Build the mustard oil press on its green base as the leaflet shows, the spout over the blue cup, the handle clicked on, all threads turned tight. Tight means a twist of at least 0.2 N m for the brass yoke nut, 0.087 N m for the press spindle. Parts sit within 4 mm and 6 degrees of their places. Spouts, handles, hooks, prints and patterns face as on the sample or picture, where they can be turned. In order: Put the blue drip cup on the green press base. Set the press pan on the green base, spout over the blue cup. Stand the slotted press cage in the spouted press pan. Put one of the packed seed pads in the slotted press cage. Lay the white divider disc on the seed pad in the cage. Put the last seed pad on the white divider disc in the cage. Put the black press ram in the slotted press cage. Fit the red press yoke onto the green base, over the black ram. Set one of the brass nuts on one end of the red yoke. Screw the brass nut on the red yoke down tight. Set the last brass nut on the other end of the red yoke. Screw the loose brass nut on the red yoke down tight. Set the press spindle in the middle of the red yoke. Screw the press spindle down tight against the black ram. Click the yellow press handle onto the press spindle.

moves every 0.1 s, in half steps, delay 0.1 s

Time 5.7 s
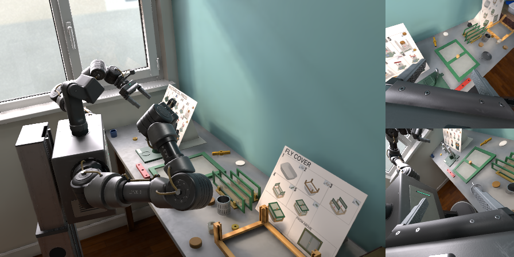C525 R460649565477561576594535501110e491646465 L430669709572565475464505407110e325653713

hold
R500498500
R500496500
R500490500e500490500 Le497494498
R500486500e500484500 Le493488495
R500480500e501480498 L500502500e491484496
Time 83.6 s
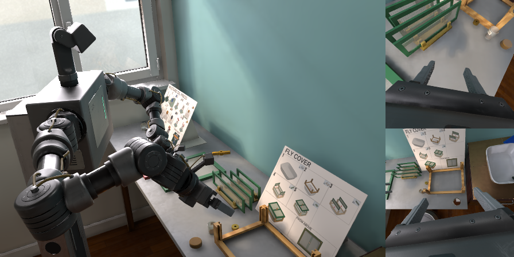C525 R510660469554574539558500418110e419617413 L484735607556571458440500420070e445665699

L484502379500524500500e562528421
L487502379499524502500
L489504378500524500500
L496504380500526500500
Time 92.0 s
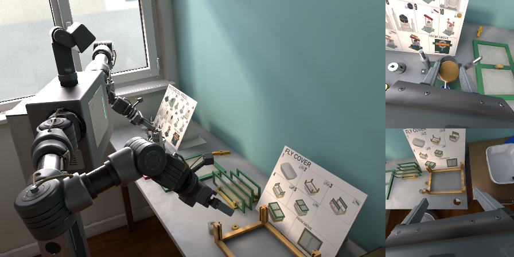C525 R510660469554574539558500418110e419617413 L432713730568570521529500404046e384604728

hold
hold
hold
L510504502
L523508506
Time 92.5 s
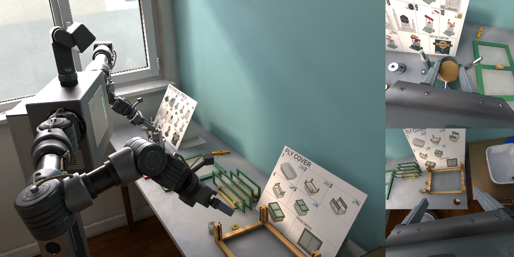C525 R510660469554574539558500418110e419617413 L433713730568570521529500404046e384604728

L532512510
L530514509
L520518506
L508518503
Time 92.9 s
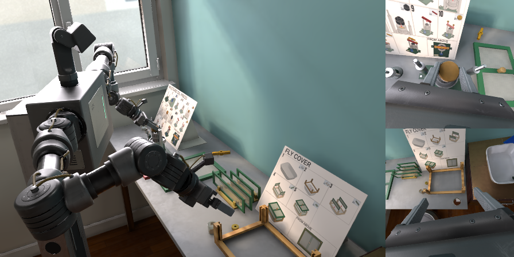C525 R510660469554575539558500418110e418617413 L439716732568570521529500404046e385606729

L500514500
L498508499
hold
hold
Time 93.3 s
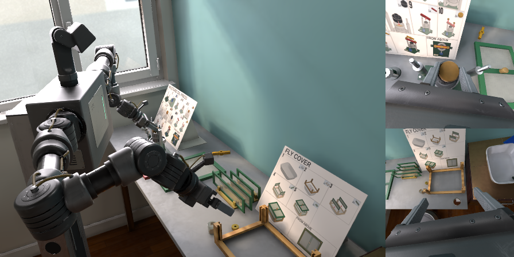C525 R510660469554574539558500418110e419617413 L439718732568570521529500404046e386609729

L500500500
hold
hold
L500500500500500500514
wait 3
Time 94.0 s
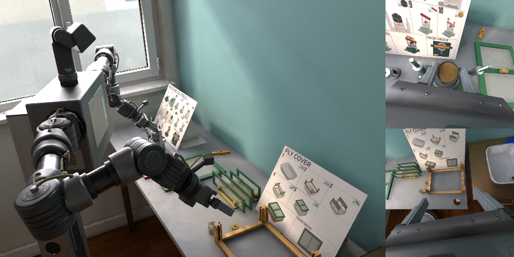C525 R510660469554574539558500418110e419617413 L439718732568570521529500404060e386609729

hold
hold
L486486495
L477470494
L492456497501506503500
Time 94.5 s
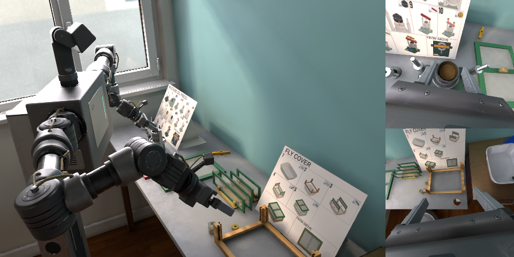C525 R510660469554575539558500418110e419617413 L437716731568570521529500404060e385606729

L524454504501512503500
L564456510499520502500
L592462511499524502500
L605466502501526503500
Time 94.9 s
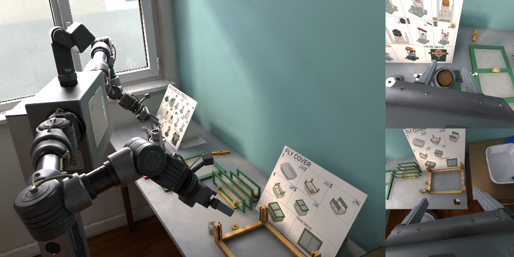C525 R509660469554574539558500418110e418617413 L447707732569571513518500402060e384597727

L608470492501526503500
L602482476499526504500
L597498462499526504500
L589520449501526503500
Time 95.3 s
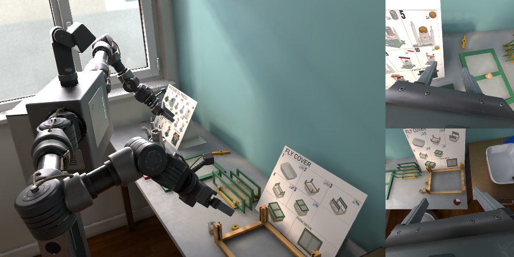C525 R510660469554574539558500418110e419617413 L468704728568573500500501400060e387599728

L580538441499524502500
L573554434499526502500
L566560434501524503500
L548558445501520503500
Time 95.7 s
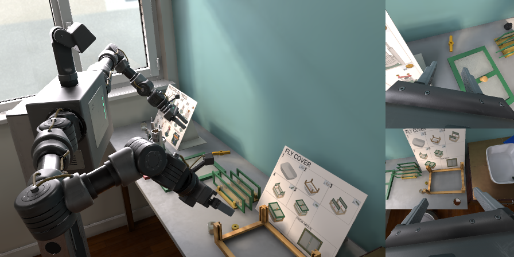C525 R510660469554575539558500418110e419617413 L483713716566574488482500402060e394615730

L530546460502514501500
L512526479500508500500
hold
hold
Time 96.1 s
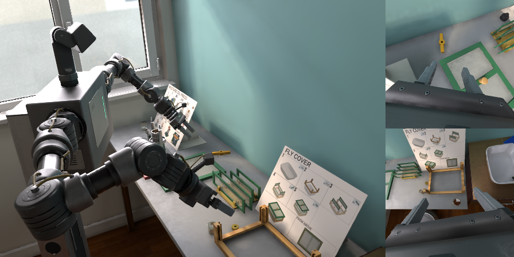C525 R510660469554574539558500418110e419617413 L487720710565574484475500403060e397624730

hold
hold
B502500495
B509500482
L501500498 B519499463
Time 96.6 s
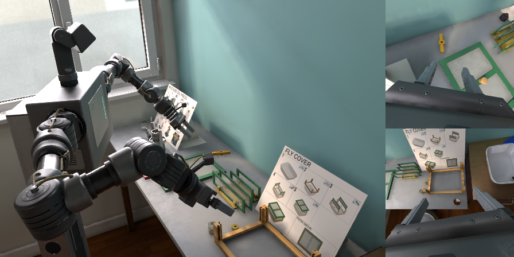C525 R509660468555574538557500418110e417617412 L489720709565574483474500403060e402624729

R503504495 L507502497 B527499448
L512504494 B531499443
B530499445
B525499451
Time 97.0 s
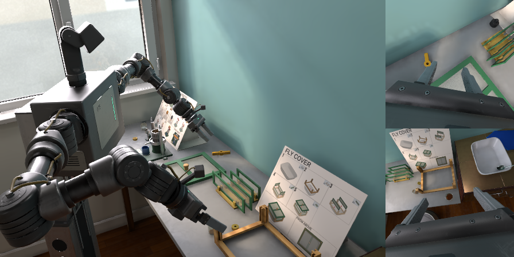C525 R504660448560575530544500410110e403617407 L520720690561574473460500408060e439624722

L493496503 B516499467
B507500486
R495494507 L490496508
hold
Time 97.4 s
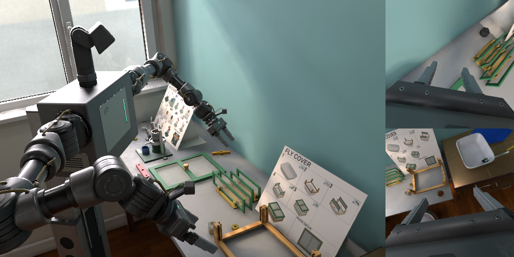C525 R499660437562574525537501407110e398617406 L535720677559575469453500412060e452624718

hold
L504502498
hold
hold
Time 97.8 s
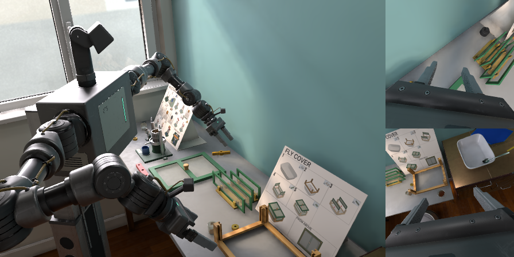C525 R500660438562575525537500407110e398617406 L535720678559574469453500412060e452624718

hold
hold
hold
L500500500
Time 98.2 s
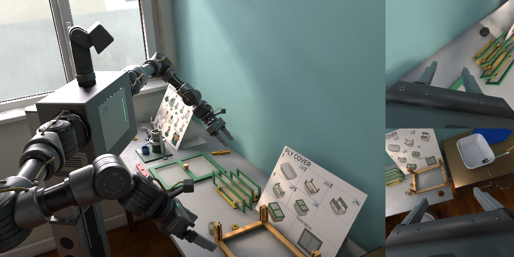C525 R499660438562574525537500407110e398617406 L535720678559574469453500412060e452624718

L503500495500500500484
L513504475502504504500
L527510451504508505500
L541516426504512508500
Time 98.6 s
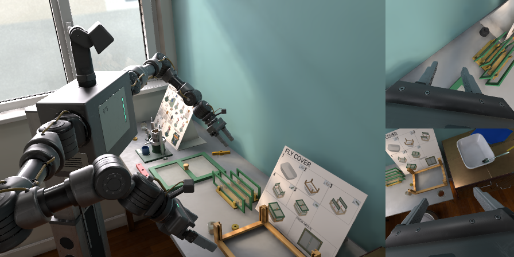C525 R499660438562574525537500407110e398617406 L536720675557575468452500412044e454628717

L552520412506514509500
L554520404508514510500
L554520404508516510500
L553518403506516512500
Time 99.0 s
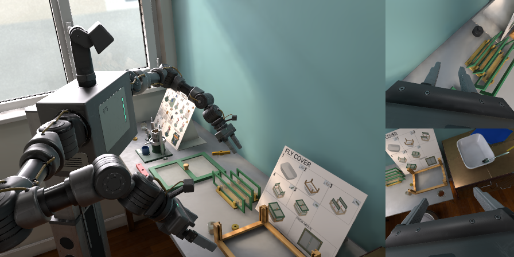C525 R500660438562575525537500407110e398617406 L546724657550580466443500418044e466643710

L553518406508514510500
L552520404508514510500
L553520406509514511500
L553520406510516510500
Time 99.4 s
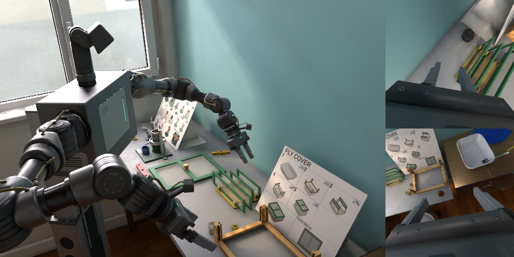C525 R499660438562575525537500407110e398617406 L557728638540585465435500424044e482654694

L552518407509516508500
L546516415507514507500
L541514426507510507500
L534512441507508505500
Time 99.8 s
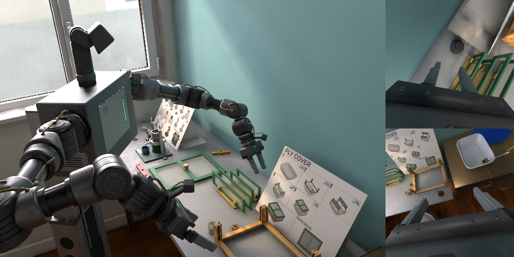C525 R500660438562575525537500407110e398617406 L567732620531589467427500431044e497657675

L527510451505508503500
L521508463505506503500
L515504474503504502500
L510502485
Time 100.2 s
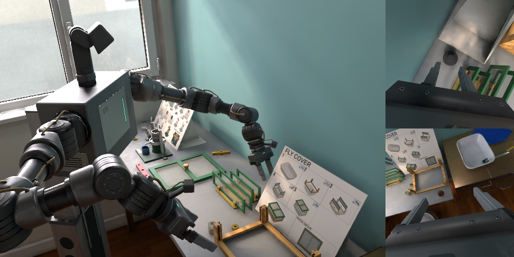C525 R499660438562575525537500407110e398617406 L572734611527591469424500435044e504657664

hold
L501502498
L500500500
hold
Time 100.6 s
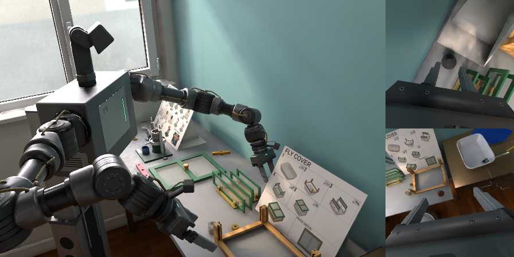C525 R499660438562574525537500407110e398617406 L573734609527591469424500435044e504657663

hold
L501504498
L506520492
L511540484
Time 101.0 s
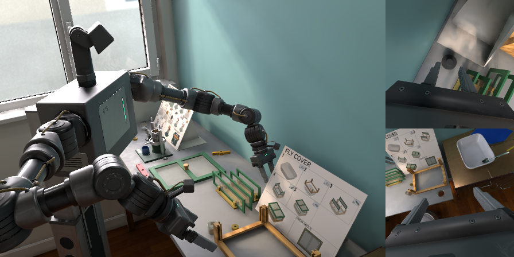C525 R499660438562574525537500407110e398617406 L574736609527591469424500435044e505658662

L515554481502500501500
L513556485
L508542491
L502524497
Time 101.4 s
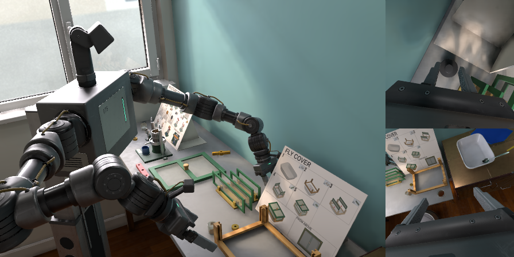C525 R500660438562575525537501407110e398617406 L576746605526592469424500435044e506661653

L499508502
L499502502
hold
L500500500500500500468
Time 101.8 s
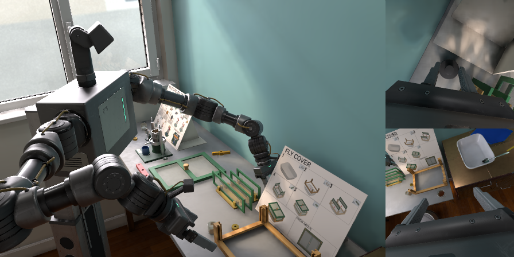C525 R499660438562574525537500407110e398617406 L576747606526592469424500435044e506662652

hold
hold
hold
hold
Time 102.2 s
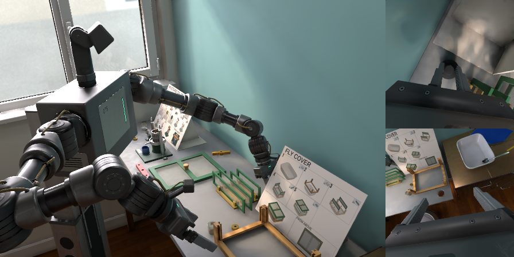C525 R499660438562574525537500407110e398617406 L576747606526592469424500435021e506662652

hold
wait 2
L500480500
L498456499
L491424496
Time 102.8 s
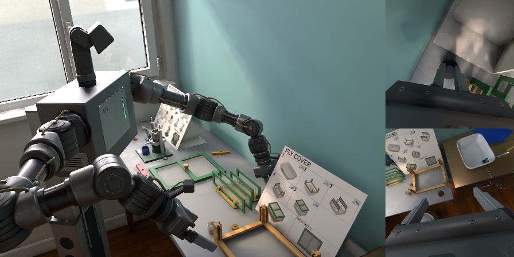C525 R500660438562575525537500407110e398617406 L576744606526592470424500435021e506660654

L475408495
L459398489
L446400487
L434408483
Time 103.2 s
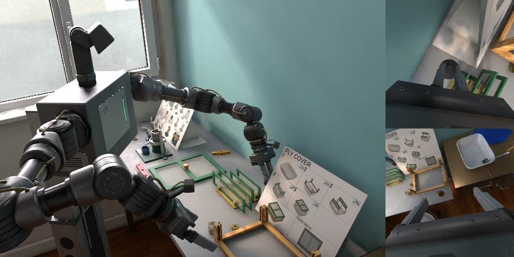C525 R499660438562574525537500407110e398617406 L569725604526592470424501435021e505654665

L424416484
L416424481e492468540
L410428479e498450538
L411426477e507426532
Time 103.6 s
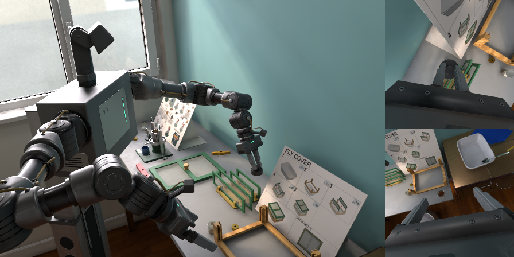C525 R500660438562575525537500407110e398617406 L553710600527591470424501435021e503648673

L416426478e511418522
L430438485e509430516
L444458490e506448509
L469478496e503470507
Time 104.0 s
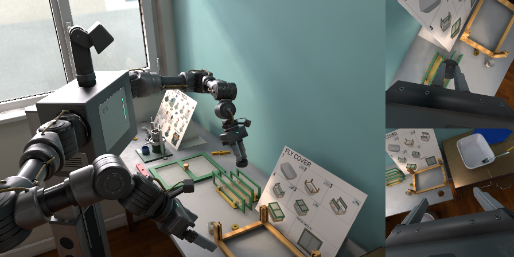C525 R499660438562574525537501407110e398617406 L539698597527592470424501435021e505634677

Le502488501
hold
L500498500
hold
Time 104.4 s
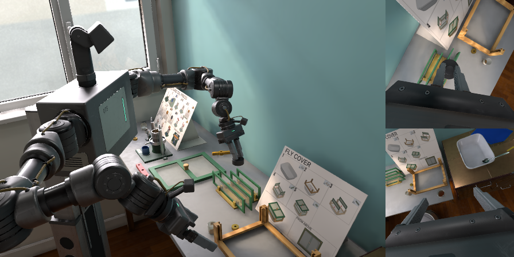C525 R500660438562575525537500407110e398617406 L537697597526592469424500435021e505633677

hold
hold
L498496499
L498496499
hold
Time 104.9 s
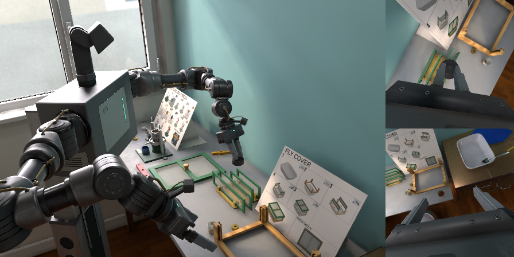C525 R500660438562575525537500407110e398617406 L537697597526592469424500435021e505633677

hold
B500500498
B500500491
B500500481
B500500470
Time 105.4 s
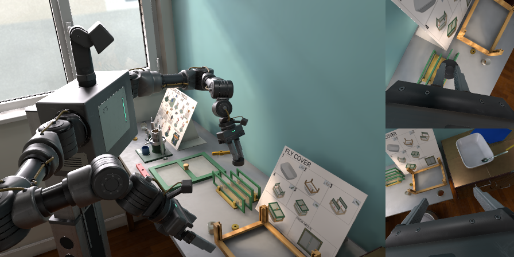C525 R496660436562575523535500406110e394617406 L538697594525592469422500437021e508633674

R496500495 L498496496 B500500460
B500500451
L498496496 B500500443
R497500501 B500500436
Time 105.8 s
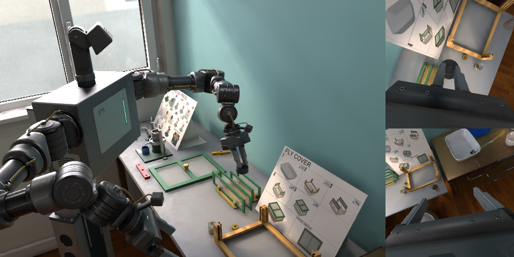C525 R477660423565575515521500402110e371617407 L540697573521592466414500448021e521633657

R497500501 L498498499 B500500430
L498498499500502500500 B500500426
B500500422
R497498501 B500500418
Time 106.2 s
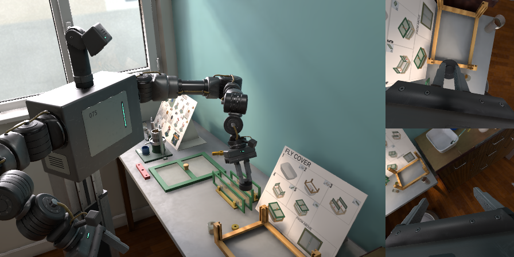C525 R444660408567575500500500400110e337617416 L538697541512592462405500469021e537633627

B500500417
R497498501 B500500417
B500500419
B500500421
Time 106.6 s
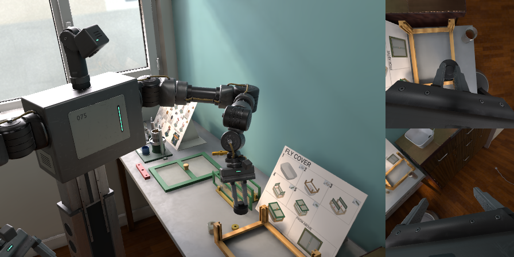C525 R403660401565574484476501403110e302617434 L527697507503592460400500493021e547633591

B500500425
B500500430
B500500435
B500500443
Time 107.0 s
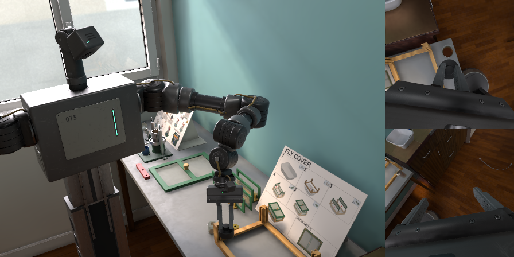C525 R368660402560574471456501410110e276617456 L511697481495592460401500514021e549633558

R502500501 B501500452
B501500461
R504500501 L503498502 B500500470
B499500480
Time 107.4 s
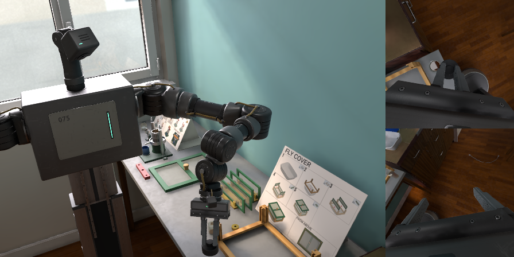C525 R349660406556574464446501416110e263617471 L500697467490592461403500526021e547633539

R503498502 B500500490
R503498502 L501496506 B496500497
L502498504 B486500500
B473500501
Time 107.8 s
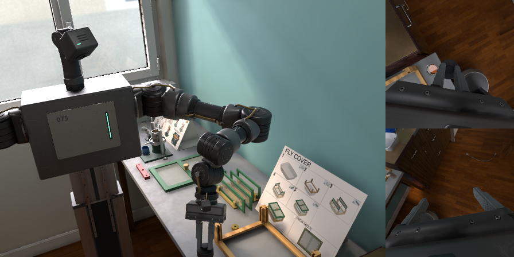C525 R346661408555575463444501417110e261617475 L498697467489592462404500527021e545633539

L497494508497498501500 B461500501
B451500501
B443500500
B437500500
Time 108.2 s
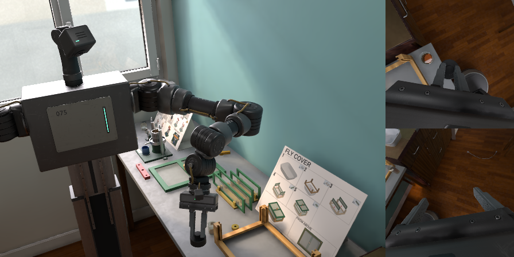C525 R338660428555575463444501417110e254617493 L490697486489591461404500527021e538633558

B434500500
B435500500
B437500500
B443500500
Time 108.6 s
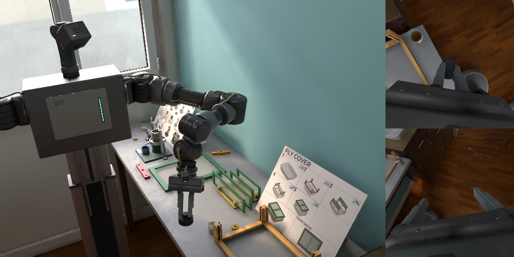C525 R328660453555574463444500417110e244617519 L480697511489591461404500527021e529633583

B450500500
B461500500
B473500500
B486500500
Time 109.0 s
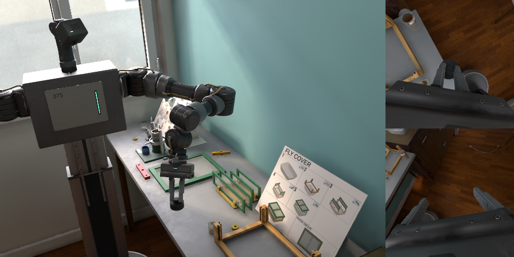C525 R322659470556574463444500417110e238617535 L474696528489591460404500527021e522633599

B496500501
B501500505
B501500510
B500500516
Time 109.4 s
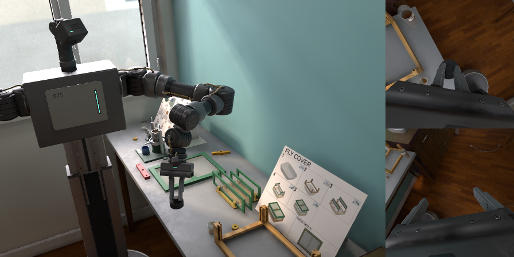C525 R324660469556575464445501416110e239617534 L475697529490591461403500525021e522633602

B500500521
L501496506 B500500527
R503498499 B500500532
B500500538
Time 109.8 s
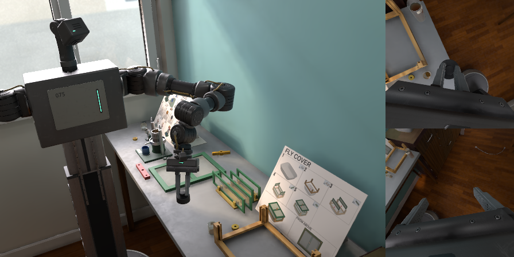C525 R336660467559574468452500413110e247617524 L483697538493591460402500518021e524633614

B500500542
L501498503 B500500547
B500500551
L499496504 B500500556
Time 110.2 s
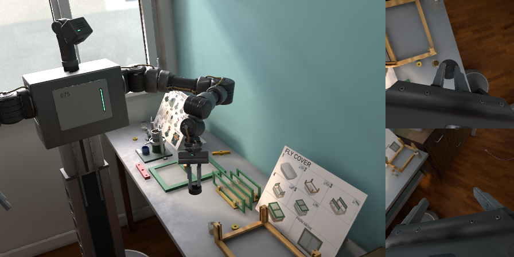C525 R359660463562574476464501407110e262617509 L494697554498591459400500504021e525633635

R502500501 B500500560
B500500564
L502498501 B500500567
B500500571
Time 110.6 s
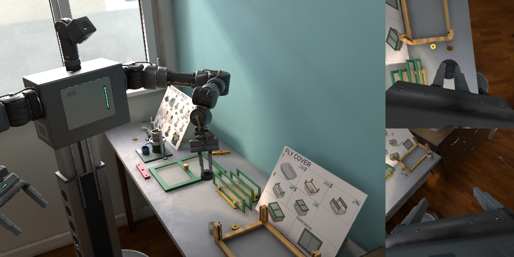C525 R390660464566575488481501402110e286617491 L506697578505591460401500486021e522633664

B500500575
B500500577
B500500580
L499498502 B500500583
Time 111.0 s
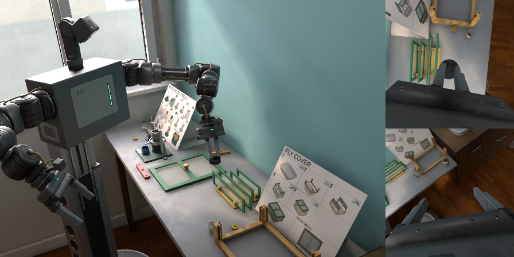C525 R427660473567575503504501400110e320617476 L514697611514591462407500464021e510633697

R501500503 B500500584
B500500586
R499498502 B500500587
B500500587
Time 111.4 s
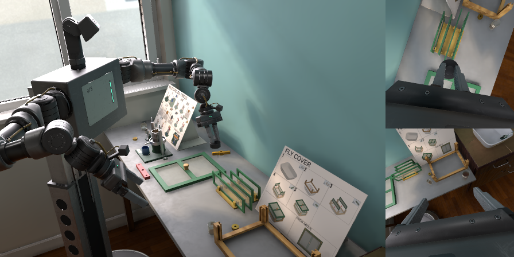C525 R464660493564575520529501404110e360617469 L515697648523591467418500442021e489633730

B500500589
B500500590
B500500590
B500500589
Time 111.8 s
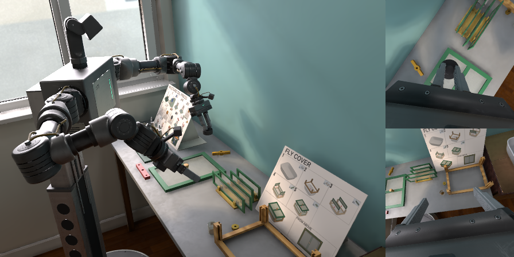C525 R497660522556575535553501415110e403617472 L505697685531591474436500423021e459633758

B500500588
B500500587
B500500586
B500500585
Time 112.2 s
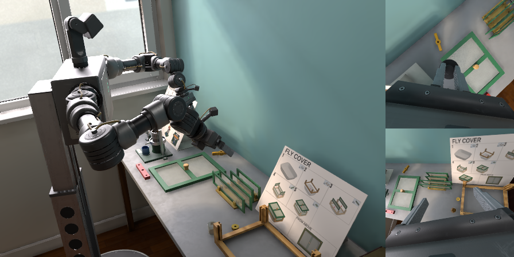C525 R520660558546575549573501431110e442617486 L487697718537591483458500409021e424633777

B500500583
B500500580
B500500577
B500500575
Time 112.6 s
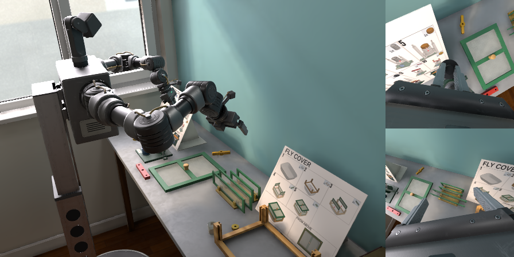C525 R533660596533575558587500450110e474617507 L463697743540591492481500402021e388633786

B500500573
B500500568
B500500566
B500500561
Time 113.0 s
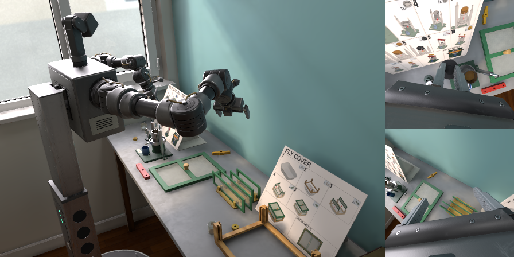C525 R537660630520575563595500469110e497617531 L438697760541591500501500400021e356633786

B500500557
R499500497 B500500553
L501496498 B500500548
R499500497 B500500543
